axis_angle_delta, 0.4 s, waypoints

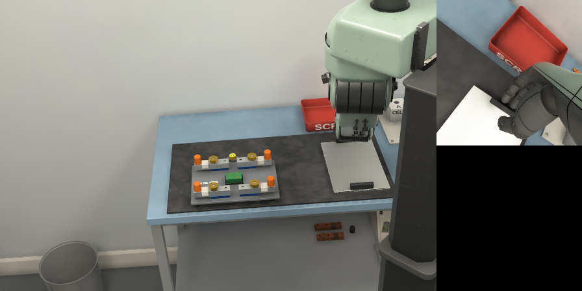R 443 -500 67, -37 36 -85, 62 -59 -52, 26, tips 19 34 148, 31 79 150, 8 79 150, -13 49 79. Base. Camera -502 911 1222, 61 -54 -58, -70 -71 -8

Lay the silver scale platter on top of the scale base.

position: 0.1 0.0 -3.6; rotation: -0.95 -0.09 -0.29 0.1; gripper: 2.6; thumb: 0.0 0.0 0.1; middle: 0.0 0.0 0.0; ring: 0.0 0.0 -0.1
base: 0.0 0.0 0.0
